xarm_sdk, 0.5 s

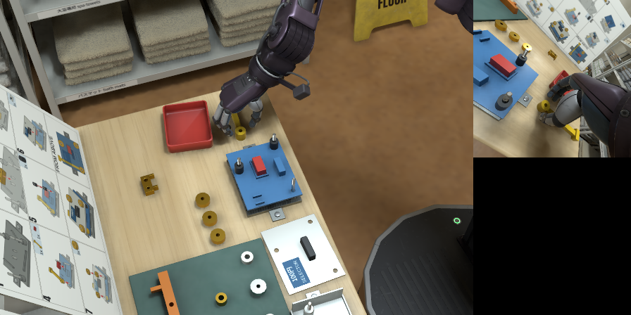R 505 -229 879, 1 0 -100, 100 -4 1, 32, tips 13 17 104, 20 62 105, 5 62 105, -8 34 54, -18 33 49. Base. Camera 766 552 1923, -18 -56 -81, -94 34 -3
arm.set_servo_cartesian([505.5, -228.9, 879.0, 179.6, -0.1, 87.5])
arm.set_gripper_position(338)
arm.move_thumb(12.7, 17.1, 104.4)
arm.move_index(19.6, 61.9, 105.4)
arm.move_middle(5.0, 61.7, 105.3)
arm.move_ring(-8.0, 34.1, 54.3)
arm.move_little(-17.8, 32.7, 49.5)
base.move(0.0, 0.0, 0.0)

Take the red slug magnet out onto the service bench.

arm.set_servo_cartesian([505.6, -228.8, 899.0, 179.7, -0.1, 87.5])
arm.set_gripper_position(342)
arm.move_thumb(12.8, 16.5, 104.5)
arm.move_index(19.5, 61.8, 105.4)
arm.move_middle(4.9, 62.4, 105.3)
arm.move_ring(-8.0, 34.3, 55.4)
arm.move_little(-17.6, 32.6, 49.9)
base.move(-0.2, 0.0, 0.0)
